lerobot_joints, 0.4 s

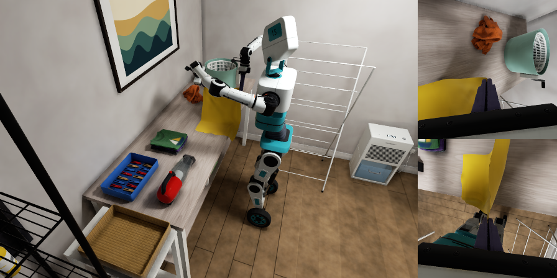R joints 139 46 -109 130 130 -71 73, 292 -104 265, 0 24 -97, 4 -97 -24, 2. L joints 105 9 -99 55 -47 66 41, 576 -89 259, 1 -61 -79, 0 -79 61, 2. Torso joints 402. Base. Camera -74 1512 1111, 28 -73 -62, -93 -36 0
{"right_j1.pos": 139.0, "right_j2.pos": 46.5, "right_j3.pos": -108.6, "right_j4.pos": 129.9, "right_j5.pos": 130.3, "right_j6.pos": -71.1, "right_j7.pos": 72.9, "right_grip.pos": 1, "left_j1.pos": 104.7, "left_j2.pos": 9.0, "left_j3.pos": -98.6, "left_j4.pos": 55.4, "left_j5.pos": -47.4, "left_j6.pos": 66.3, "left_j7.pos": 41.0, "left_grip.pos": 1, "t1.pos": 402.1, "forward.pos": 0.0, "left.pos": 0.0, "turn_left.pos": 0.0}

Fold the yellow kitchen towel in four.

{"right_j1.pos": 139.3, "right_j2.pos": 43.7, "right_j3.pos": -105.0, "right_j4.pos": 125.7, "right_j5.pos": 135.4, "right_j6.pos": -68.0, "right_j7.pos": 72.7, "right_grip.pos": 0, "left_j1.pos": 106.5, "left_j2.pos": 15.1, "left_j3.pos": -96.3, "left_j4.pos": 57.5, "left_j5.pos": -45.5, "left_j6.pos": 69.9, "left_j7.pos": 39.3, "left_grip.pos": 0, "t1.pos": 401.6, "forward.pos": 0.1, "left.pos": 0.0, "turn_left.pos": 0.0}
